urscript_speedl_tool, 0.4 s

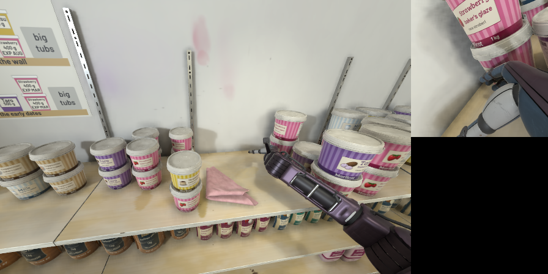R 242 314 538, -39 37 84, 90 -1 43, 81, tips 13 -11 103, 17 89 104, 4 92 104, -11 90 102, -23 86 87. Base. Head 7 25. Camera 1688, 0 42 91, 100 0 0

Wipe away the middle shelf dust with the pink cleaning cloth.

speedl(in_tool([0.004, -0.078, -0.065, 0.26, -0.13, -0.34]), a=5)
rq_move(0)
set_thumb([0.000, 0.000, 0.000])
set_index([0.000, 0.000, 0.000])
set_middle([-0.002, -0.010, 0.004])
set_ring([0.000, 0.000, 0.000])
set_little([0.000, 0.000, 0.000])
set_base([0.001, -0.001, -0.002])
set_head([0.00, 0.00])
